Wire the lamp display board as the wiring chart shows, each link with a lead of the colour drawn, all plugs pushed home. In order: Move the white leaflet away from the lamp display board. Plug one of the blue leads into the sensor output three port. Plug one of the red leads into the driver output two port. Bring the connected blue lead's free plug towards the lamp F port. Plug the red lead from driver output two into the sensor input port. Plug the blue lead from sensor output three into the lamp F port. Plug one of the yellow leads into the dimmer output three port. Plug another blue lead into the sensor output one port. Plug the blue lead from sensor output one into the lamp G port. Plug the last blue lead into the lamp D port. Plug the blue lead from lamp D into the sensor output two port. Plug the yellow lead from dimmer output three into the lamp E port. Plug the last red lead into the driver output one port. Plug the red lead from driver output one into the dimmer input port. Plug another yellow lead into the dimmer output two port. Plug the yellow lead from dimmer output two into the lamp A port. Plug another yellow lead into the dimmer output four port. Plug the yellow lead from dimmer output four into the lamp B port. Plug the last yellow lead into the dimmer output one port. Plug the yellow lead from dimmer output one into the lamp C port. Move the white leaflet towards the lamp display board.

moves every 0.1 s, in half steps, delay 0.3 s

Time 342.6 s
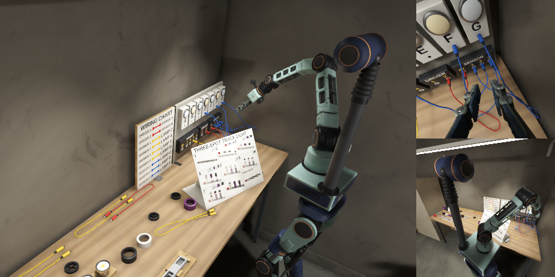C528 R572696711457580541569501572024e640590620

R499500461491552492500e410490436
R501500462489550494500e419498442
R499500461489550496500
R501500462491550496500
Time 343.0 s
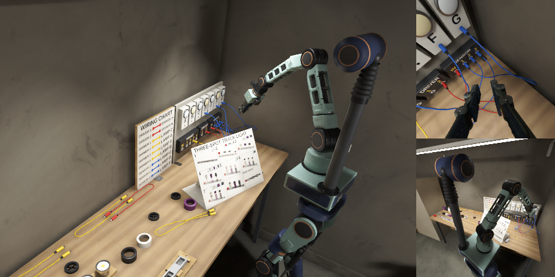C528 R573696704474585547589502546024e625586609

R501500462491550496500
R501502462490548498500
R499508461490548500500
R500518459488548500500
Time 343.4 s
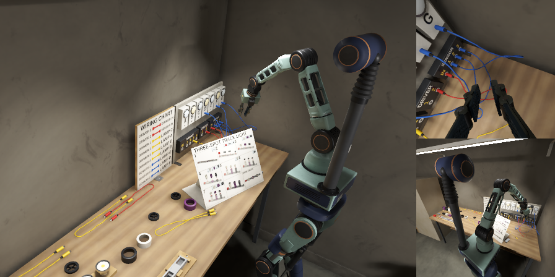C528 R573696694496589545600502506024e608586596

R500526459489548502500
R502540458489550502500
R502548460491550504500
R499554461491548506500
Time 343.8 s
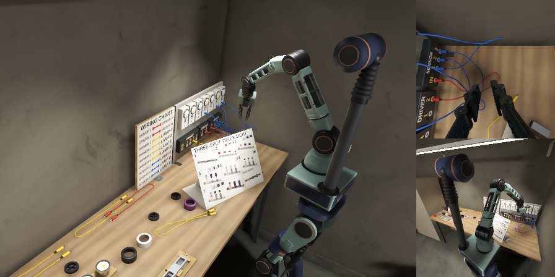C528 R573698687509592538597502474024e602589593

R502556460491546506500
R501550464491542504500
R500546467493536505500
R498532477495526505500
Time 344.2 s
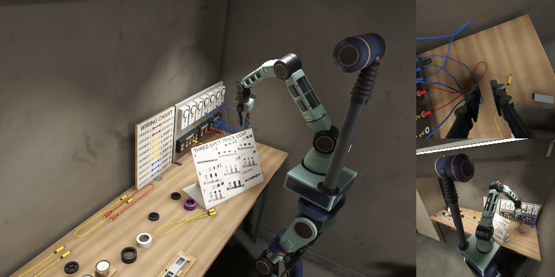C528 R573709677518595525578502437024e592595593

R501524484495520503500
R500512492498510502500
hold
R500500500500500500500
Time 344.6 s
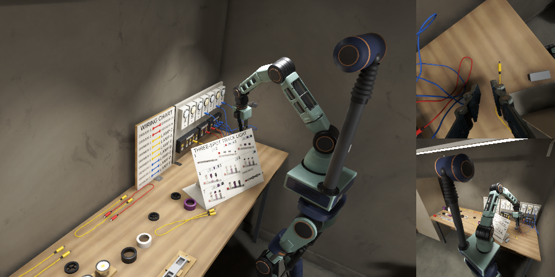C528 R573717671520597516562501421024e589599594

hold
hold
hold
R498500491505504493500
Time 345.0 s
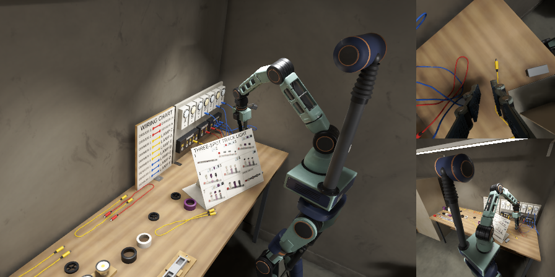C528 R573719670520597514558500418024e588600595

R495502483509508485500
R493506474514512478500
R495508471517516473500
R494510466519518467500
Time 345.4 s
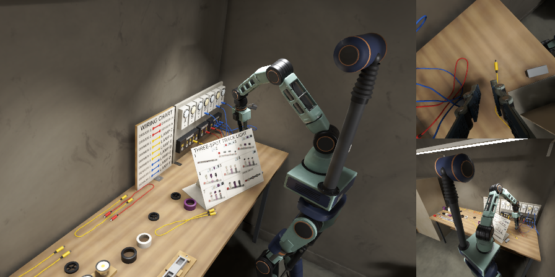C528 R573719669523596516556500417024e587600593

R498514469519516467500
R515536487513512476500
R534560504507506487500
R544568516
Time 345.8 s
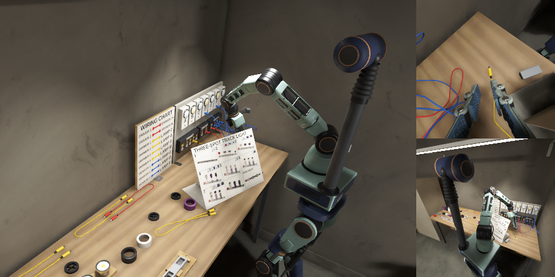C528 R572721662545586523546500411024e576609583

R539562518
R532548514
R524536511
R511516506
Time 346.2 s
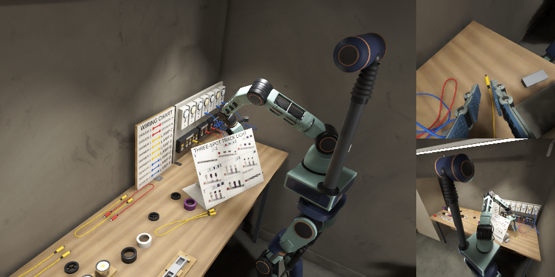C528 R578733663553581525542500409024e568621581

hold
R500500500
hold
R502504500
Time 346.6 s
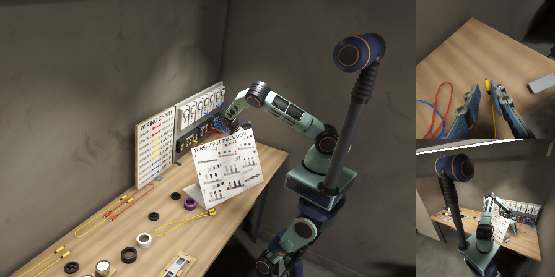C528 R583739665553581525542500409024e567625585

R507522503
R515542507
R517554509
R515556509
R511548506
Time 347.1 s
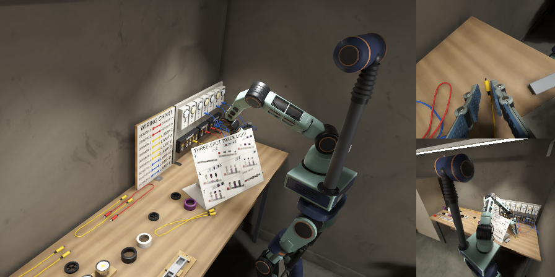C528 R584742666553581525542500409024e567626585

R506536503
R502522500
R502514500
R502514500500500500500
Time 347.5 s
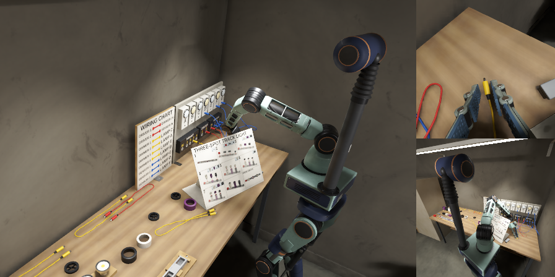C528 R587753667553581525542500409024e565634589

R502514500500500500490
R502514500500500500490
R502514500498500502490
R500512502498500502483
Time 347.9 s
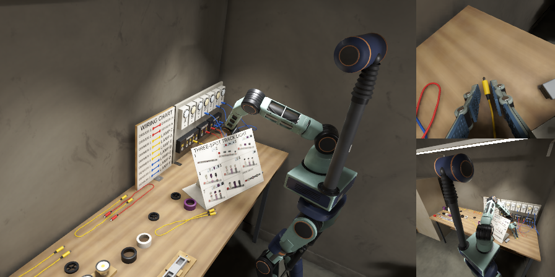C528 R587754667553581526542501409024e564636589

R500512500
R500512498500500500500
hold
hold
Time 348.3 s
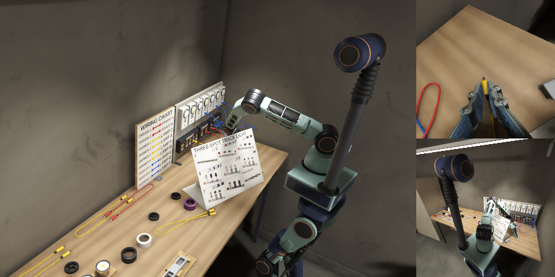C528 R587755668553581525542500409011e564636590

hold
hold
R500486498
R500458498
R502426502
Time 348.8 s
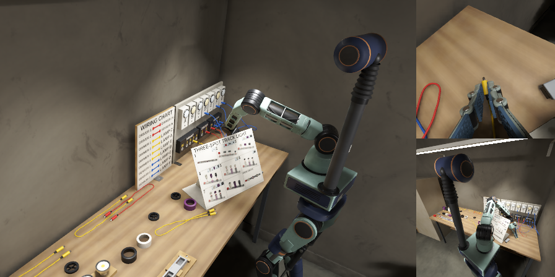C528 R587755668554580526542501409010e564636589

R500416500
R500412500
R500414502500498498500
R495412505500492498500
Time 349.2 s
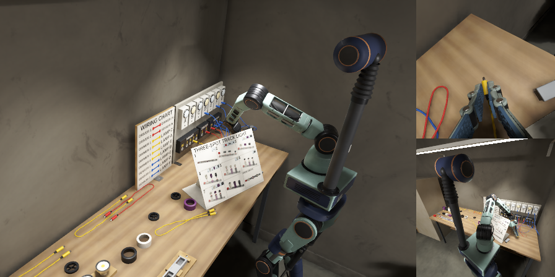C528 R587744667553581525542501409010e566629588

R490414508500484500500
R484424517500472500500
R475434526500460498500
R472450527500454498500
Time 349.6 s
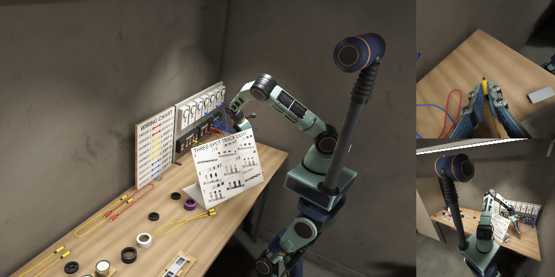C528 R586722668551581529548501412010e573613581

R470462529500452500500
R470466531500450500500
R468468529500452500500
R468466529500450500500
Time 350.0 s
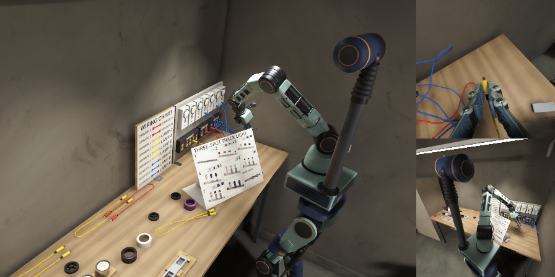C528 R581711673541581542571500430010e578605578

R470466529500450502500
R470466529498450502500
R468466529498450500500
R468468529500450500500
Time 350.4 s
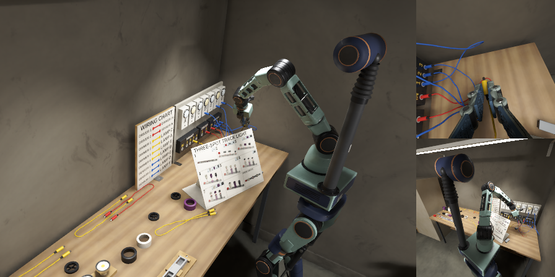C528 R574703680521581555594500465010e588594577

R470468529500450502500
R470466527498452502500
R468466527498452502500
R468466527500450502500
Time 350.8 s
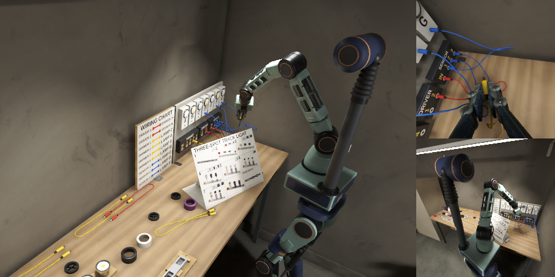C528 R567696687500581558600499502010e600587583

R470466529500450502500
R470464529498450502500
R468466527498450500500
R468466527500450500500
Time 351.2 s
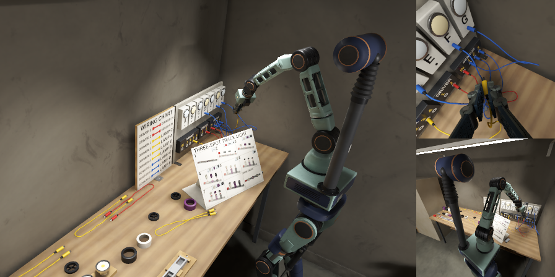C528 R561690692481582555594499533010e611583591

R468466527500448502500
R470466527498450502500
R471470525498452502500
R465478524500460502500
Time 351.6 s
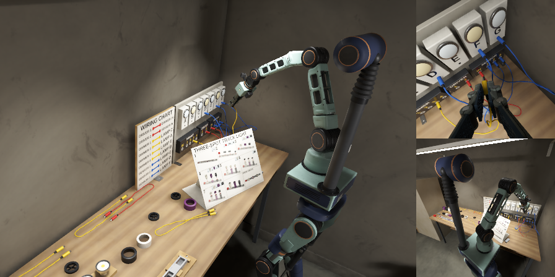C528 R555682698464582544576498565010e626583604

R463488525500470502500
R461500525500484502500
R466508520
R478508510
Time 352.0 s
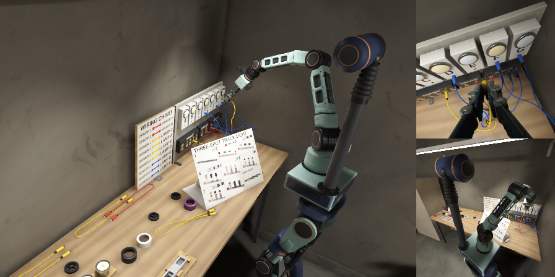C528 R548676704452582530552499586010e635589617

hold
R500500500
hold
hold
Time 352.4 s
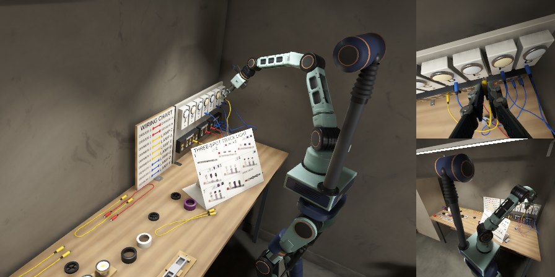C528 R542677707450582527548500588010e632595624

hold
hold
hold
hold
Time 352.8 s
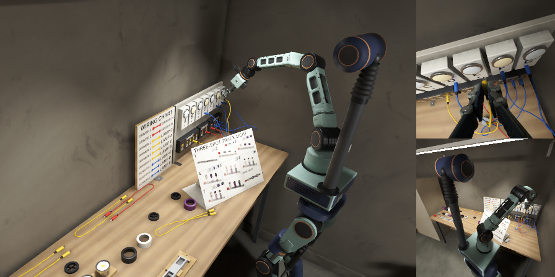C528 R542677707450582527548500588010e632595624

hold
R493522495
R485546491
R480568486500498500500
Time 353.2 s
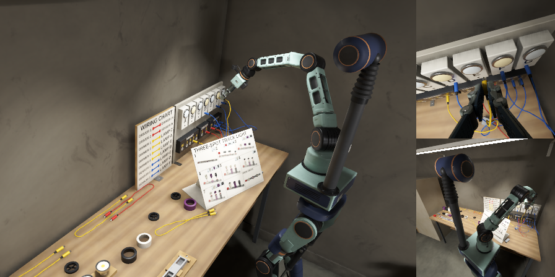C528 R542677707450582527548500588010e632595624

R480570486
R482562488
R481546492502500500500
R482528501
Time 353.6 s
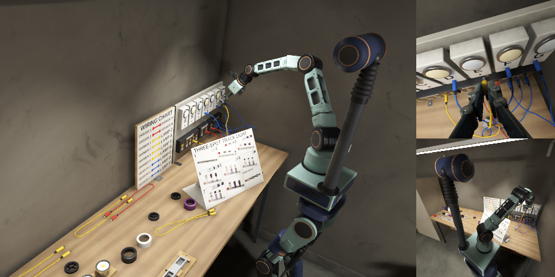C528 R539688705450582527547500588010e630598626

R482512507
R489504506
hold
hold
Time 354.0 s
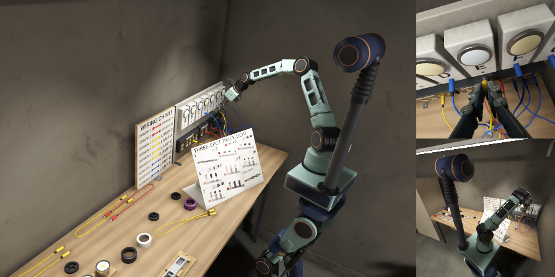C528 R535697704450582528547499588010e626602628

R500498500
hold
R495498503
R491496506
R489498506
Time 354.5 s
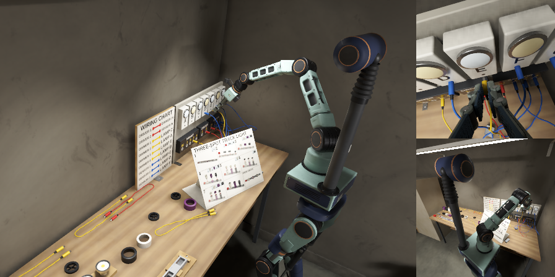C528 R534697705450582528547499588010e625603629

R489500506
R491498506
R486498508
R484498509
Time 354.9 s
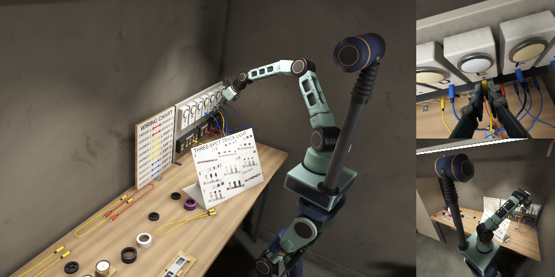C528 R532697706450582527547499588011e623604629

R482496511
R480496510
R477496512
hold
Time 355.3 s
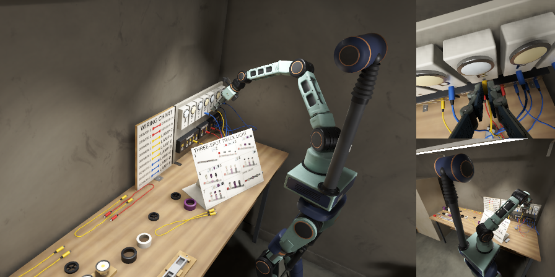C528 R531696706451583527547500588011e622605630

hold
R491498504
R498500500503500505510
R500500500501500504509
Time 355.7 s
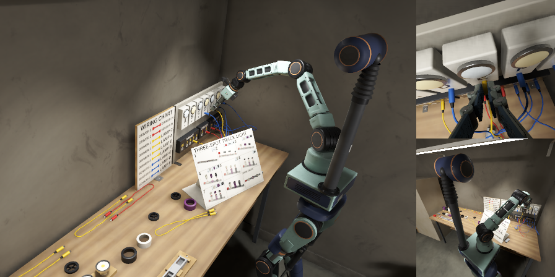C528 R530696707451583526547500588011e621606630

hold
hold
R502498498
R512480492
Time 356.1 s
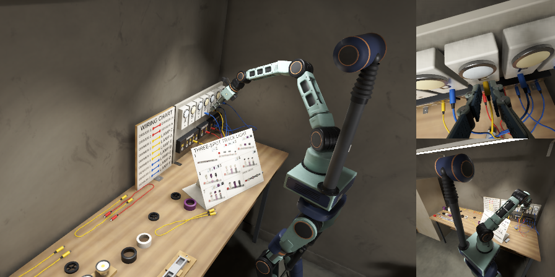C528 R530696707450582527547500588020e622605630

R525460486
R536450482500496498500
R541454477499492496500e542470484
R555464470496482491500e549474489
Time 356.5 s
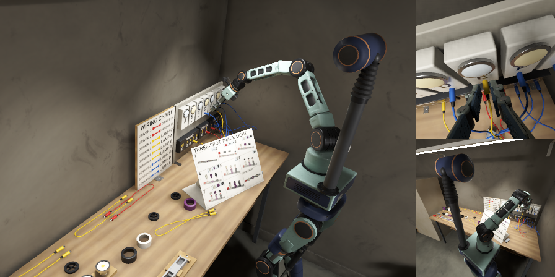C528 R531695706449582527547500588020e623604629

R568472462494472487500e549480491
R578478456494464480500e546484493
R585482451492458478500e542486492
R587482449494454477500
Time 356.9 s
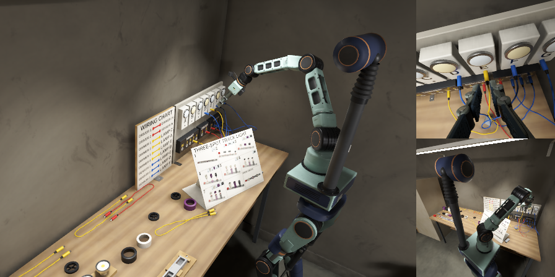C528 R543685700451584522539499592020e635595624

R587482449496454477500
R580484454498460477500
R569486460497466481500
R553490469499472484500
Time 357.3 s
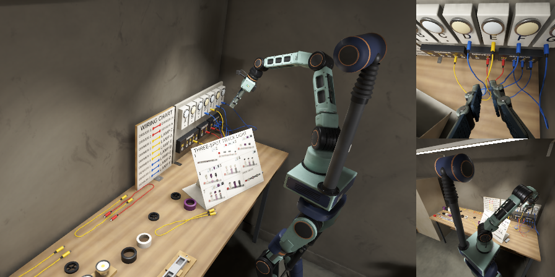C528 R558681691459591507513498599020e641592622

R537494478498480487500
R519498487
hold
hold
